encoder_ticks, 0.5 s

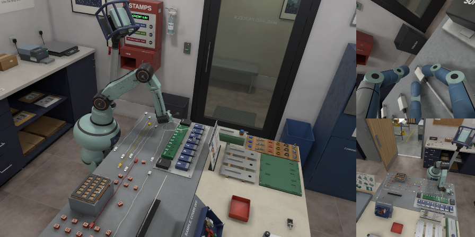R joints -10 37 119 83 59 19, 366 288 909, -10 86 -51, 5 -50 -86, 26, tips 0 -21 147, 18 10 147, -18 11 146. Torso joints 274. Base. Camera 885 -1425 2023, -21 82 -53, 95 30 8
1937,2470,3404,2998,2717,2262,26,0,-21,147,18,10,147,-18,11,146,274,0,0,2048

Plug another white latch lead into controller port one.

1932,2493,3398,3012,2713,2242,0,0,-6,142,2,1,140,-1,0,140,274,0,0,2048
